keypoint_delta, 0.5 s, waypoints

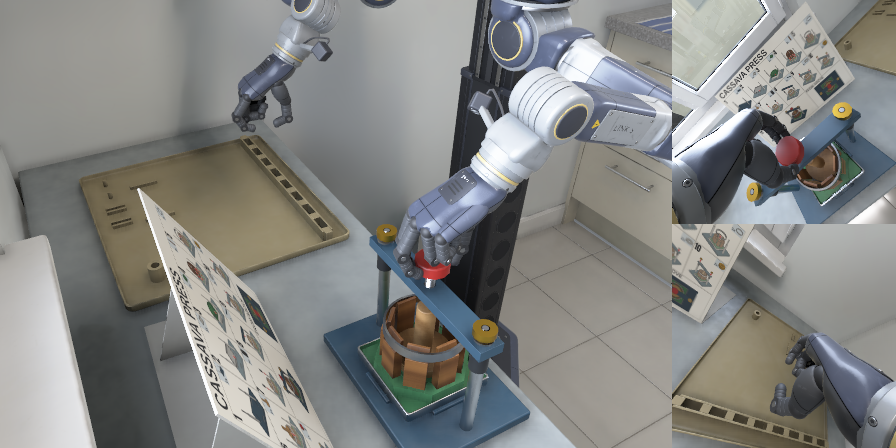R -137 521 1017, 0 100 0, -92 0 -38, 20, tips 16 23 106, 17 71 108, 6 43 74, -10 41 66, -21 39 60. L 123 492 594, 1 100 2, 96 -2 29, 39, tips 16 -19 124, 24 -75 126, 6 -72 125, -10 -43 56, -22 -42 51. Base. Camera 725, 0 59 81, 100 1 0

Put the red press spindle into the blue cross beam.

R500500500504500502496500498t500500500i500500500m500500500r500500500l499500500 L495500504483501451525500538t500478495i499512498m500510497r500501500l500500500 B500500500
